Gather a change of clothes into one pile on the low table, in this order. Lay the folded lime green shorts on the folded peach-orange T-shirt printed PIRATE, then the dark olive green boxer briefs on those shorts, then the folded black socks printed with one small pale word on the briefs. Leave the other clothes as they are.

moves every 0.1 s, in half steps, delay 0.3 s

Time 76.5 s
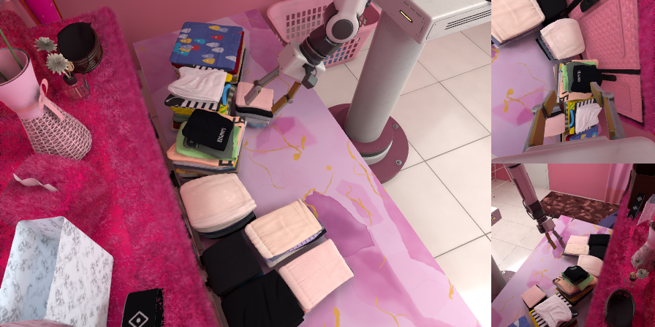C558 R503670405441580490421440487080

done
